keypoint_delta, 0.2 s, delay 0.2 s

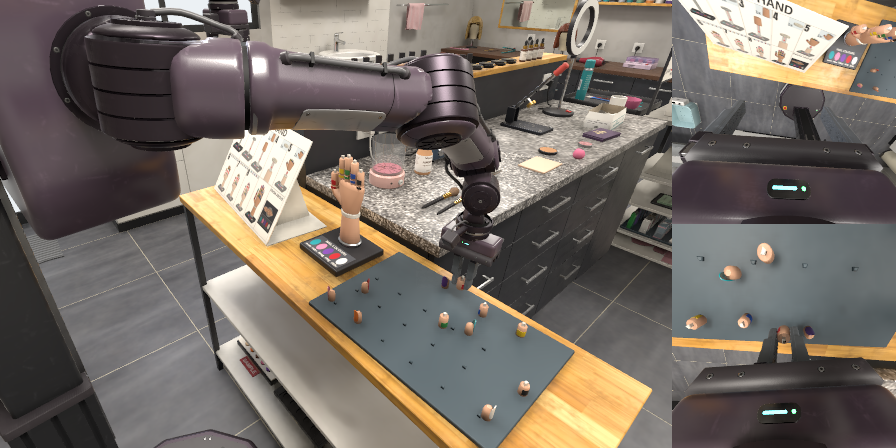R 274 536 679, 0 100 0, -76 0 65, 17. L -241 160 979, 0 100 0, 71 0 -71, 110. Base. Camera 1437, 0 51 86, 100 -1 0

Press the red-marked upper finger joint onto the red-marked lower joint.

R467405529485499508517499491 L500499499 B500500500
